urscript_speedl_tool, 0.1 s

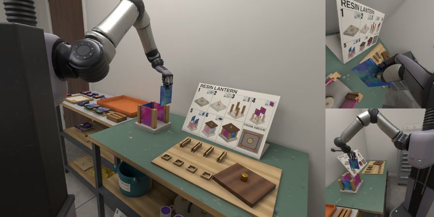R 28 182 929, 2 100 -1, 79 -2 -61, 1, tips 13 35 104, 18 48 105, 4 48 105, -9 34 56. Base. Camera 438, 1 31 95, 100 -4 0

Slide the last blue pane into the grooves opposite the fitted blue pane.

speedl(in_tool([0.021, -0.061, 0.057, -0.02, -0.01, 0.01]), a=5)
rq_move(255)
set_thumb([0.000, 0.000, 0.000])
set_index([0.000, 0.000, 0.000])
set_middle([0.000, 0.000, 0.000])
set_ring([0.000, 0.000, 0.000])
set_base([0.000, 0.000, 0.00])
